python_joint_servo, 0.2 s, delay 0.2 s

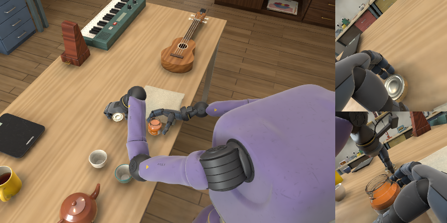R joints 60 -10 -76 56 -93 13 -147, 496 271 29, -36 86 -36, 92 38 0, 73, tips 17 -4 106, 26 85 107, 7 85 107. L joints 49 34 -28 86 8 -96 70, 621 407 17, 0 1 -100, -56 -83 -1, 62, tips 17 -1 105, 26 -79 107, 7 -79 107. Torso joints 237. Camera -148 547 962, 57 -29 -77, -41 -91 3
right.servo_j([1.042, -0.179, -1.331, 0.984, -1.624, 0.231, -2.568])
right.gripper.move(0.073)
right.move_thumb(0.017, -0.004, 0.106)
right.move_index(0.026, 0.085, 0.107)
right.move_middle(0.007, 0.085, 0.107)
left.servo_j([0.854, 0.585, -0.486, 1.497, 0.137, -1.675, 1.219])
left.gripper.move(0.062)
left.move_thumb(0.017, -0.001, 0.105)
left.move_index(0.026, -0.079, 0.107)
left.move_middle(0.007, -0.079, 0.107)
torso.move(0.237)

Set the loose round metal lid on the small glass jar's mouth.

right.servo_j([1.046, -0.188, -1.343, 0.969, -1.601, 0.221, -2.583])
right.gripper.move(0.076)
right.move_thumb(0.017, -0.005, 0.105)
right.move_index(0.026, 0.086, 0.107)
right.move_middle(0.007, 0.086, 0.107)
left.servo_j([0.847, 0.580, -0.489, 1.482, 0.131, -1.657, 1.225])
left.gripper.move(0.061)
left.move_index(0.026, -0.078, 0.107)
